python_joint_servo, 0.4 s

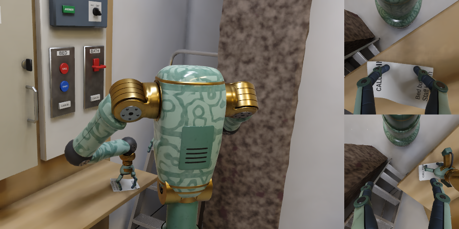R joints 58 23 -70 113 62 -106 -10, 316 -15 970, 0 0 -100, 0 100 0, 83, tips 0 -50 96, 0 49 97. L joints 35 33 -63 94 43 -83 -29, 338 110 811, 0 0 -100, -15 99 0, 36, tips 0 24 96, 0 -23 97. Torso joints 463. Camera -884 333 1445, 92 -29 -26, -29 -96 6
right.servo_j([1.004, 0.407, -1.223, 1.976, 1.077, -1.845, -0.171])
right.gripper.move(0.083)
right.move_thumb(0.000, -0.050, 0.096)
right.move_index(0.000, 0.049, 0.097)
left.servo_j([0.606, 0.572, -1.099, 1.647, 0.756, -1.453, -0.500])
left.gripper.move(0.036)
left.move_thumb(0.000, 0.024, 0.096)
left.move_index(0.000, -0.023, 0.097)
torso.move(0.463)

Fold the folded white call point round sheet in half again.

right.servo_j([1.005, 0.406, -1.222, 1.978, 1.077, -1.846, -0.169])
left.servo_j([0.632, 0.522, -1.104, 1.668, 0.750, -1.515, -0.455])
left.gripper.move(0.037)
left.move_thumb(0.000, 0.025, 0.096)
left.move_index(0.000, -0.024, 0.097)
